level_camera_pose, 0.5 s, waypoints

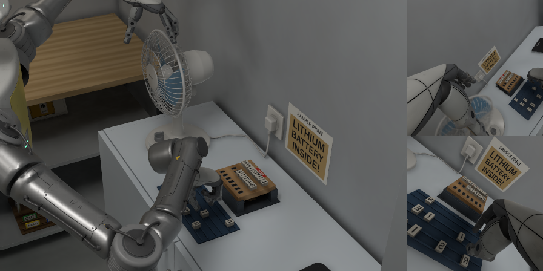R 11 1123 1343, 1 100 0, 89 -1 45, 14, tips 15 30 134, 16 72 135, 7 47 80, -11 43 72. L -135 742 1562, 0 100 0, -99 0 -16, 104, tips 9 10 133, 25 -112 135, 6 -113 135, -11 -113 131. Base. Camera 1990, 0 56 83, 100 -1 0
R503781586501600500589499545014t500500500i500500500m500500500r500500500 L466686640500600500401500484104t500500500i500500500m500500500r500500500 B500500500

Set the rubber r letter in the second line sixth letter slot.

R498787578500600501589499546014t501500500
